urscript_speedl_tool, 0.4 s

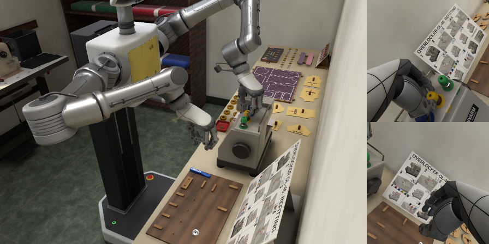R 35 603 782, 0 100 0, 90 0 -43, 26, tips 15 30 134, 26 72 136, 6 71 135, -11 43 71. L 225 624 1005, 0 100 0, -60 0 80, 13, tips 16 -34 134, 26 -65 136, 7 -62 135, -11 -44 69. Base. Camera 894, -2 55 83, 100 4 0

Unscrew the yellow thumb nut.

speedl(in_tool([0.000, 0.000, 0.000, 0.00, 0.00, 0.00]), a=5) # right
rq_move(192) # right
set_thumb([0.000, 0.000, 0.000]) # right
set_index([0.000, 0.000, 0.000]) # right
set_middle([0.000, 0.000, 0.000]) # right
set_ring([0.000, 0.000, 0.000]) # right
speedl(in_tool([0.000, 0.000, 0.000, 0.00, 0.00, -0.50]), a=5) # left
rq_move(255) # left
set_thumb([0.000, -0.002, 0.000]) # left
set_index([0.001, 0.002, 0.000]) # left
set_middle([-0.001, 0.002, 0.001]) # left
set_ring([0.000, 0.000, -0.010]) # left
set_base([0.000, 0.000, 0.000])
